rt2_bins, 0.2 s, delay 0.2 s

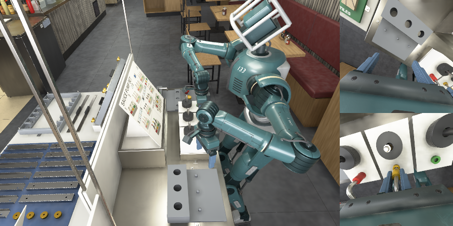R 300 41 178, 0 0 -100, 0 -100 0, 20. L 323 411 250, 0 1 -100, 35 -94 -1, 90. Base. Camera 418 992 913, 4 -79 -61, -100 0 -6

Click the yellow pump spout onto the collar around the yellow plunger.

0 128 128 119 128 128 128 254 128 128 128 128 128 128 46 128 128 128
